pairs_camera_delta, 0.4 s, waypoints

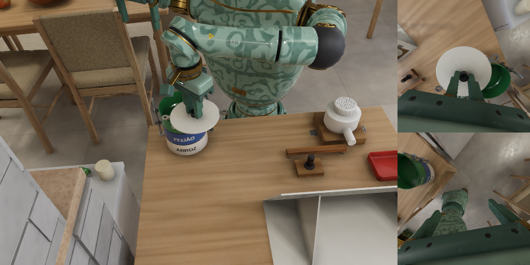R -173 -329 1010, 10 68 73, -84 -33 42, 110. L -12 -55 862, 10 68 73, -72 -46 53, 20. Base. Camera 788, -10 -68 -73

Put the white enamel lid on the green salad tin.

R: position x=+0 y=+0 z=+0 rotation rx=-0.1 ry=+0.0 rz=+0.0 | L: position x=-41 y=-70 z=+36 rotation rx=+0.0 ry=-0.2 rz=+0.2 grip=-20 | base forward=+0 left=+0 turn_left=+0.0
